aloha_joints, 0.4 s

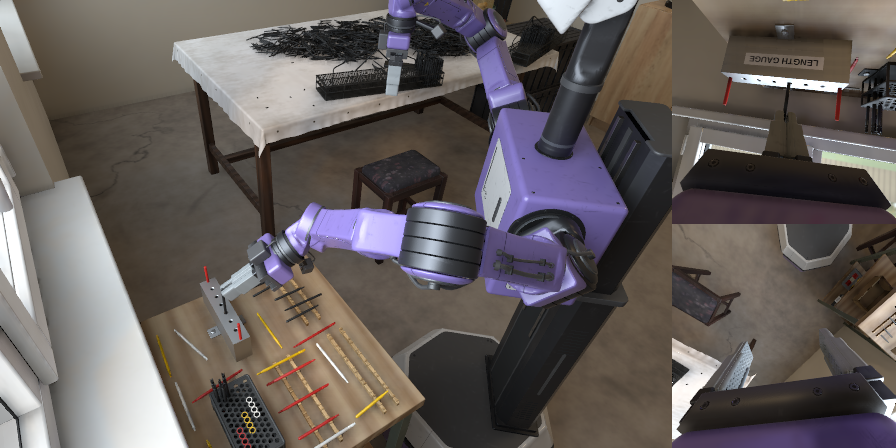R joints 154 64 64 112 4 -144 105, 369 -282 335, 0 0 -100, 0 100 0, 94. L joints 131 32 35 111 -107 -78 141, 617 262 122, 73 41 -55, -49 87 0, 4. Torso joints 602. Camera 358 795 789, 9 -75 -65, -99 -16 4
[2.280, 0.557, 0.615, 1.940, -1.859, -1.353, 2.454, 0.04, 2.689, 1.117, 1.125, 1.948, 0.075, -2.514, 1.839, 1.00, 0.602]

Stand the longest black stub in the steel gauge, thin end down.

[2.268, 0.550, 0.609, 1.936, -1.868, -1.354, 2.461, 0.00, 2.689, 1.117, 1.125, 1.947, 0.075, -2.514, 1.838, 1.00, 0.602]
